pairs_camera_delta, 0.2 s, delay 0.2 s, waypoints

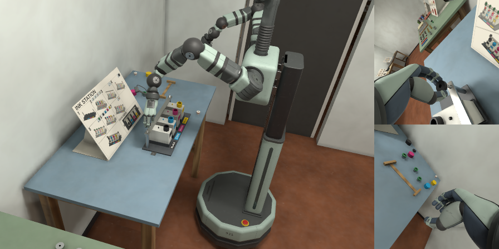R 53 -425 2016, -7 80 60, -96 -22 18, 30, tips 12 18 104, 18 60 105, 3 61 105, -11 61 102. L -183 -5 1494, -7 80 60, 6 -59 80, 21, tips 12 -23 104, 20 -56 105, 6 -55 105, -9 -36 46. Base. Camera 1864, 7 -80 -59

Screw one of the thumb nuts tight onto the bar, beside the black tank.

R: position x=+0 y=-1 z=+1 thumb thumb_x=+0 thumb_y=-1 thumb_z=+0 index index_x=+0 index_y=-1 index_z=+0 middle middle_x=+0 middle_y=-1 middle_z=+0 ring ring_x=+0 ring_y=+0 ring_z=+0 | L: position x=-4 y=+7 z=-1 rotation rx=+0.1 ry=-1.7 rz=-1.3 grip=-15 thumb thumb_x=+2 thumb_y=-12 thumb_z=-3 index index_x=-1 index_y=+8 index_z=-2 middle middle_x=+0 middle_y=+6 middle_z=-2 ring ring_x=+0 ring_y=+0 ring_z=+0 | base forward=+0 left=+0 turn_left=+0.0
